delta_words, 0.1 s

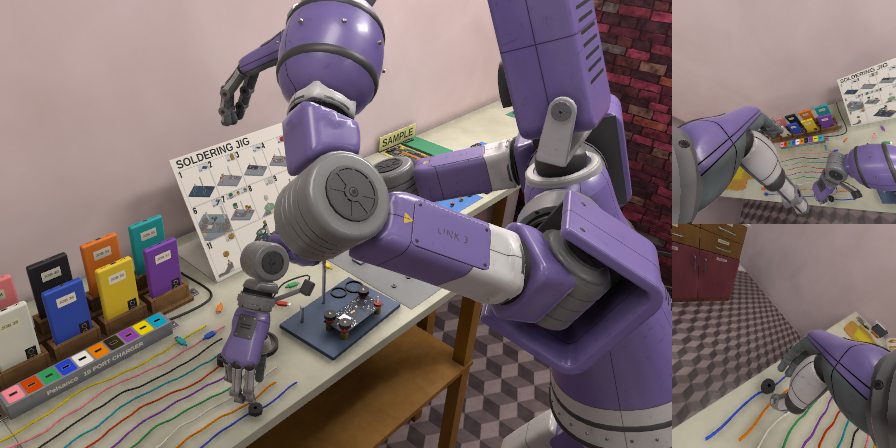R -124 820 795, 1 100 0, -30 0 -95, 35, tips 15 22 124, 23 72 125, 7 72 125, -10 41 66. L -79 336 834, 0 100 0, 94 0 -34, 96, tips 15 12 123, 21 -106 124, 4 -106 125, -13 -107 122. Base. Camera 877, 1 52 85, 100 -3 0

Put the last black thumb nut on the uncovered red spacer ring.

R left 5 down 8 near 7 ccw 2 close 1t500500500i500500500m500500500r500500500 L right 0 B500500500
